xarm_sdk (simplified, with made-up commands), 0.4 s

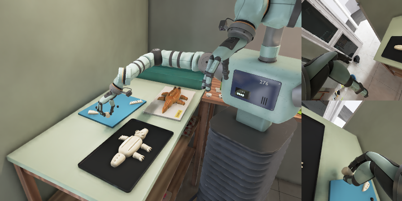R 517 -480 946, 0 -1 -100, 92 -39 0, 17, tips 13 23 104, 17 53 105, 3 53 105. L 467 26 1266, 0 0 -100, -100 0 0, 81, tips 13 10 103, 18 -89 104, 3 -90 105. Base. Camera 936 278 1474, -60 -65 -47, -74 67 2
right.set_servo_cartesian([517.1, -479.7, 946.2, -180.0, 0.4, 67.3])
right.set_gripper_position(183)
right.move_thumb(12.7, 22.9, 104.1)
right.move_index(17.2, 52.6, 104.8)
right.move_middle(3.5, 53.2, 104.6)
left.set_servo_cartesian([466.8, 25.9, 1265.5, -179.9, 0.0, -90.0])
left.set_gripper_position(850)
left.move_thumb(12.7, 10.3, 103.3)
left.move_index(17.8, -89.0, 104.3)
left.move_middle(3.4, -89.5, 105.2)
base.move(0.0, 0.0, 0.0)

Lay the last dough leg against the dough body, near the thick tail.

right.set_servo_cartesian([540.2, -417.4, 951.5, -180.1, 0.3, 85.4])
right.set_gripper_position(24)
right.move_thumb(12.8, 28.2, 102.8)
right.move_index(17.9, 49.6, 103.7)
right.move_middle(3.5, 52.2, 104.3)
left.set_servo_cartesian([466.9, 25.4, 1265.5, -179.9, 0.0, -90.0])
